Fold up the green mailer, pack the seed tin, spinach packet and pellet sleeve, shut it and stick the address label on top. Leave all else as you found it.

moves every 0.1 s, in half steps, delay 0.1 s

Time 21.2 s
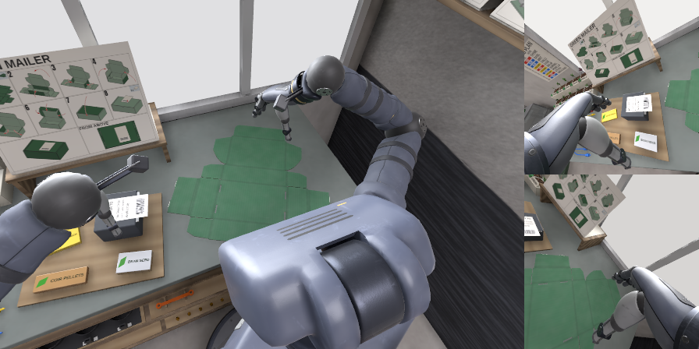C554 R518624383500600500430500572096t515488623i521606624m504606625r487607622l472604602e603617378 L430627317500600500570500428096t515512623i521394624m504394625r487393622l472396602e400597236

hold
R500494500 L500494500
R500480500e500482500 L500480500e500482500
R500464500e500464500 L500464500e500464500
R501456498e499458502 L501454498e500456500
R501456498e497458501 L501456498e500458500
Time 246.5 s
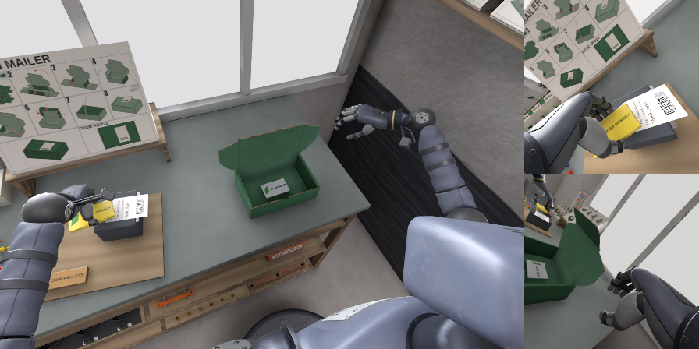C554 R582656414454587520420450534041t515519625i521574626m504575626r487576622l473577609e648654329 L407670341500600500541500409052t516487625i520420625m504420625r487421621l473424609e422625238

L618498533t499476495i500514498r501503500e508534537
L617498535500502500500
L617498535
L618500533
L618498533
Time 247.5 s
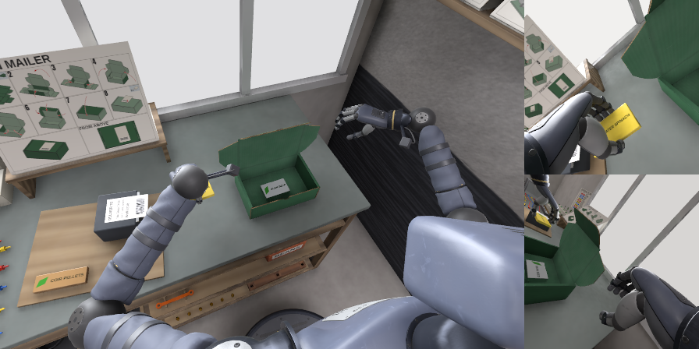C554 R582656414454587520420450534041t515519625i521574626m504575626r487576622l473577609e648654329 L473669361500600500538500408052t515487624i521420625m504420625r488421622l473424609e439650276

L614504543
L612504542
L614504543
L614502543
L614502543502502501500
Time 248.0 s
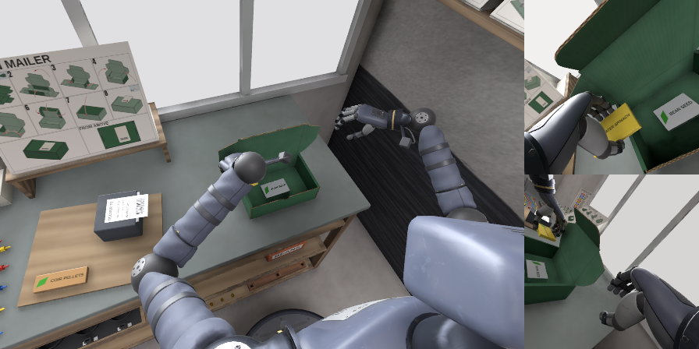C554 R582656414454587520420450534041t515519625i521574626m504575626r487576622l473577609e648654329 L501670372500600500538500407052t515487624i521420625m504420625r488421622l473424609e455653294

L612506542e577480565
L601522538e564474554
L582534531t501476496e558490533
L547526517
hold
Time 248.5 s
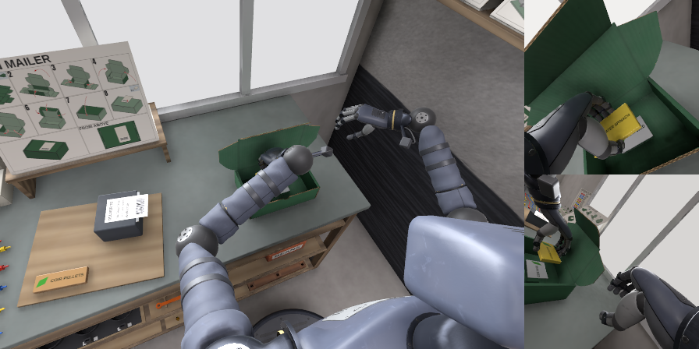C554 R582656414454587520420450534041t515519625i521574626m504575626r487576622l473577609e648654329 L528675382500600500537500407052t515487624i521420625m504420625r488421622l473424609e476650309

L498500499
L498500499
L500504500
L501524498
L501548496
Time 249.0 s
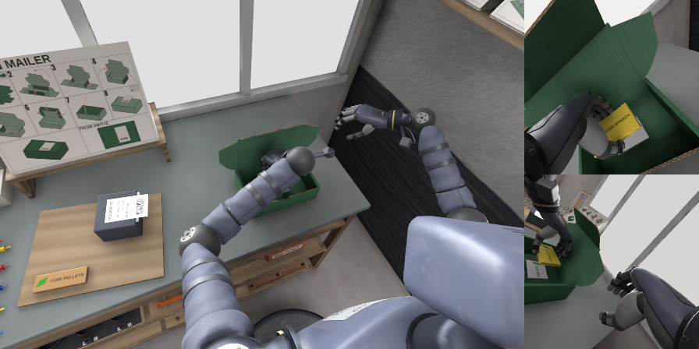C554 R582656414454587520420450534041t515519625i521574626m504575626r487576622l473577609e648654329 L529677382500600501537501407052t515487624i521420625m504420625r488421622l473424609e477650309

L500558494498500499500
L499554496
L501540498
L501524498t501482498i500510499m501505499r500503500
L501512498t500494500i500504500m500502500r500501500
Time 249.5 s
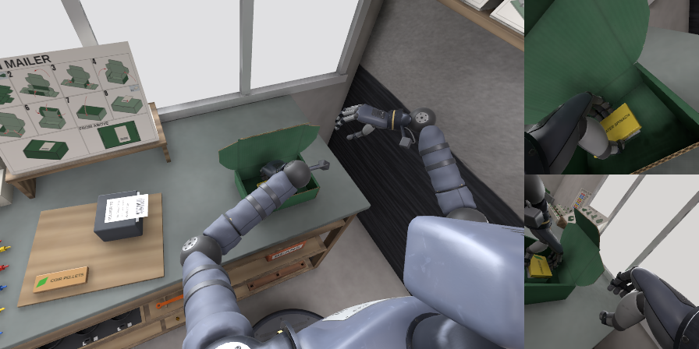C554 R582656414454587520420450534041t515519625i521574626m504575626r487576622l473577609e648654329 L529690381500600500537500407052t515487624i521420625m504420625r488421622l473424609e478656305

Lt500501500i500499500m500499500r500499500l500499500
Lt500502500i500498500m500498500r500497500l500497500
Lt500502500i500496500m500496500r500496500l500496500
Lt500503500i500496500m500496500r500495500l500495500
Lt500505500i500494500m500495500r500494500l500488500
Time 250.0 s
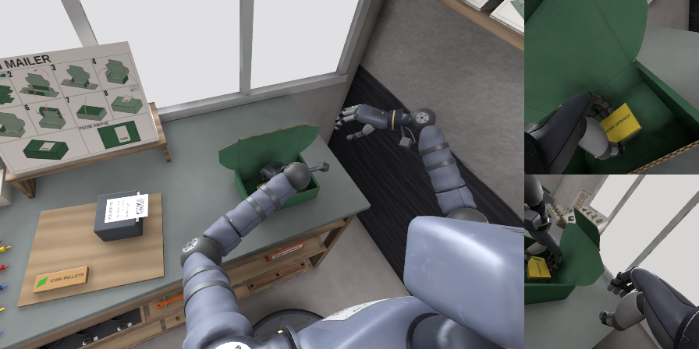C554 R582656414454587520420450534041t515519625i521574626m504575626r487576622l473577609e648654329 L529691381500600500537500407059t515490625i521416625m504417626r487418622l473421609e478657305

Lt500504500i500497500l500490500
Lt500502500
hold
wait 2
L498448499l499500500e492476516
L492398497502502501500t500497500i500503500m500502500r500502500l499503500
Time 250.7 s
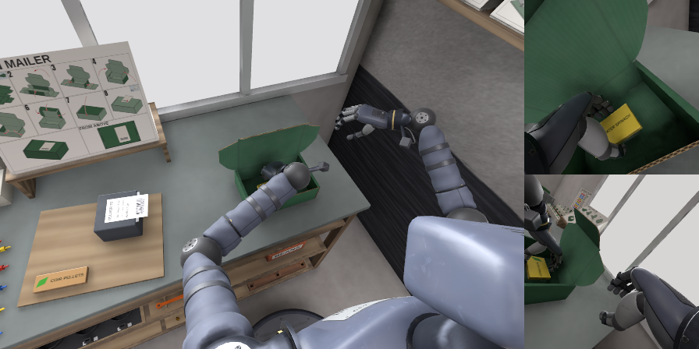C554 R582656414454587520420450534041t515519625i521574626m504575626r487576622l473577609e648654329 L529690381500600499537499407066t515494625i521413625m504413626r487413622l473410609e477655306

L465396485508510503500t500494500
L434418470514518503500t500497500m500503500r500503500l500503500
L408442461518524502500t500496500i500504500m500504500r500504500l500503500
L395464454520528503500t500495500m500502500r500506500l500506500e375492416
L390474451522530504500t500498500m500503500r500503500l500504500e372484395
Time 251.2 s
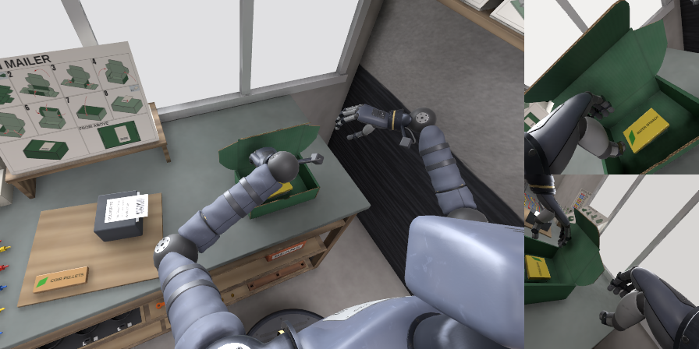C554 R582656414454587520420450534041t515519625i521574626m504575626r487576622l473577609e648654329 L516668376499599510525510404059t515490625i521416625m504416626r487416622l472414609e462650301

L392474451525530502500t500496500i500505500m500505500r500505500l500505500e380476377
L391474453525530502500t500496500i500505500m500505500r500505500l500504500e391462364
L398478458520528503500i500505500m500506500
L437486474512518502500t500496500i500503500
L480496491t500495499i500503499m500502499
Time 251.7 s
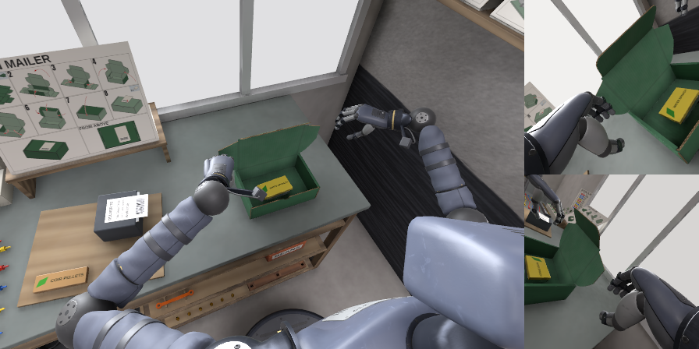C554 R582656413454587520420450534041t515519625i521574626m504575626r487576622l473577609e648654329 L484660363501594533496533406045t515484625i521423625m504423626r487424622l473422609e429640264

Lt500498500i500501500m500501500
hold
hold
hold
hold
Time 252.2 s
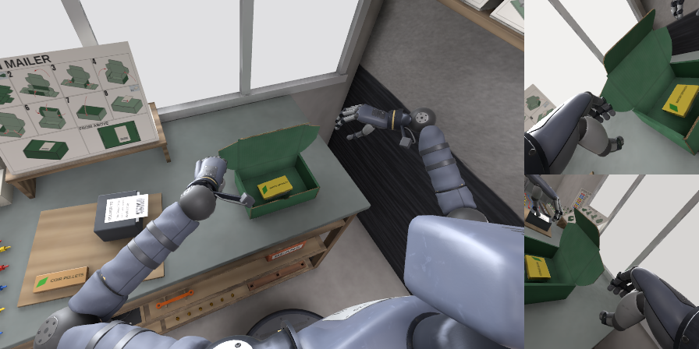C554 R582656414454587520420450534041t515519625i521574626m504575626r487576622l473577609e648654329 L484660363502594534494534406041t515481625i521425625m504425626r487424622l473422609e429640264

L500498500
hold
hold
hold
R502500501 L501500503
R505500504 L504500506 B498500503
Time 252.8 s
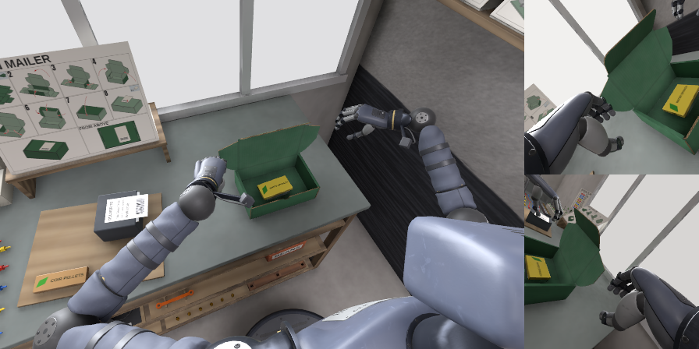C554 R582656414454587520420450534041t515519625i521574626m504575626r487576622l473577609e648654329 L484660362502594534494534406041t515481625i521425625m504425626r487424622l473422609e429639264

R506500506500502500500 L505500510500502500500 B496500507
R506498506 L504500514 B495500511
R510498508500502500500 L504500518502502501500 B494500514
R517500512500504500500 L508500524500504500500 B492500516
R524500515500506500500 L515500529500506500500 B490500518
